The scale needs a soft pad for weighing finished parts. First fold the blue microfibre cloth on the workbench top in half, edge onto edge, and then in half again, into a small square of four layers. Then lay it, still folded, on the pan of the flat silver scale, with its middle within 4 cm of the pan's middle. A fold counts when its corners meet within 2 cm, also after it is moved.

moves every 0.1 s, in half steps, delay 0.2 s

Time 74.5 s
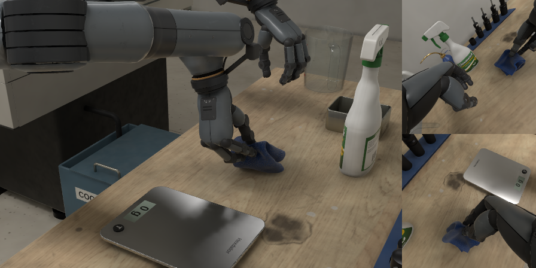C527 R517616471555576535468558425002t516531624i524550625m506549623r486542556e452540406 L538595519497600501426497567030t517477624i526430625m506430625r485430621e439559565

R484520463502496506500
R488518468502494508500
R490516474502494508500
R495508485
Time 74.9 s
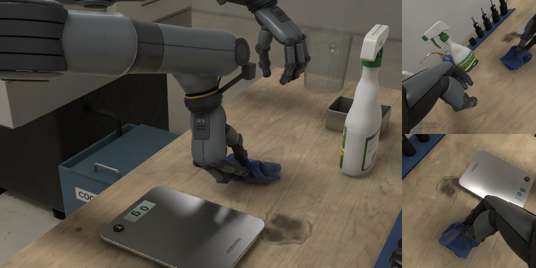C527 R514620464551577537468557425002t516531624i524550625m506549623r486542556e449539402 L538595519497600501426497567030t517477624i526430625m506430625r485430621e439559565

R498502494
hold
hold
Rt505542481
Rt504532487i499488494m500492494r500500502
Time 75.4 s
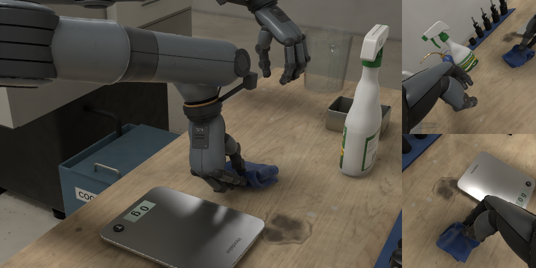C527 R513622461548578539468557424002t517531624i524550625m506549623r486542556e447540399 L538595519497600501426497567030t517477624i526430625m506430625r485430621e439559565

Rt501511496i500505499m500507499r500498506
Rt500496499i501516500m500517501r500499507
Rt500493499i502517500m500517501r500500507
Rt500490500i501515499m500514501r500499505
Rt500495501i501506500m500505501
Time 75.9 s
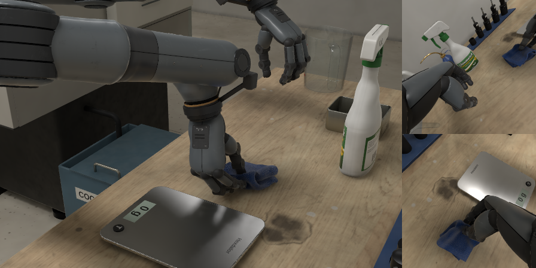C527 R513622461548578539468557424013t517532623i525560625m506561624r487541562e447540399 L538595519497600501426497567030t517477624i526430625m506430625r485430621e439559565

Ri500501500
R500498500499500503500t500498500i500501500m500502500
R499482496497496509500i500501500
R498466492493492517500i500501500
